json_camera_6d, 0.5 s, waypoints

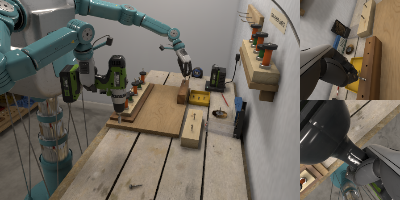R -203 -59 997, 7 29 96, -11 95 -28, 0, tips 20 57 110, 21 45 88, 5 37 79. L 192 -143 1472, 10 87 49, -52 -37 77, 0, tips 16 -39 124, 21 -51 126, 4 -53 125. Base. Camera 648, 3 -90 -44
{"right": {"position": [-0.203, -0.059, 0.997], "rotation": [0.991, 0.088, -0.097, -0.112, 0.954, -0.279], "gripper": 0.000, "thumb": [0.020, 0.057, 0.110], "index": [0.021, 0.045, 0.088], "middle": [0.005, 0.037, 0.079]}, "left": {"position": [0.192, -0.143, 1.472], "rotation": [-0.846, 0.330, -0.419, -0.524, -0.369, 0.767], "gripper": 0.000, "thumb": [0.016, -0.039, 0.124], "index": [0.021, -0.051, 0.126], "middle": [0.004, -0.053, 0.125]}, "base": [0.000, 0.000, 0.000]}

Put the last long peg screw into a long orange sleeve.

{"right": {"position": [-0.204, -0.062, 0.995], "rotation": [0.992, 0.072, -0.105, -0.101, 0.948, -0.301], "gripper": 0.000, "thumb": [0.029, 0.086, 0.085], "index": [0.020, 0.035, 0.078], "middle": [0.006, 0.035, 0.069]}, "left": {"position": [0.159, -0.184, 1.419], "rotation": [-0.895, 0.285, -0.344, -0.435, -0.387, 0.813], "gripper": 0.000, "thumb": [0.016, -0.041, 0.124], "index": [0.021, -0.049, 0.125], "middle": [0.004, -0.051, 0.125]}, "base": [0.000, 0.000, 0.000]}
